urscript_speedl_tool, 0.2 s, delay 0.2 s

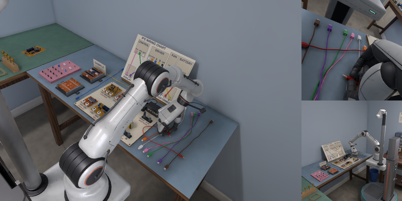R 189 902 749, 4 100 -6, -88 1 -47, 0, tips 24 52 154, 26 79 156, 9 62 102, -14 57 90, -30 56 81. Base. Camera 1719, 7 66 74, 99 -11 0

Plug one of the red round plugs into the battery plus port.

speedl(in_tool([0.001, 0.001, -0.026, 0.00, 0.00, 0.00]), a=5)
rq_move(255)
set_thumb([0.000, 0.000, 0.000])
set_index([0.000, 0.000, 0.000])
set_middle([0.000, 0.000, 0.000])
set_ring([0.000, 0.000, 0.000])
set_little([0.000, 0.000, 0.000])
set_base([0.000, 0.000, 0.00])
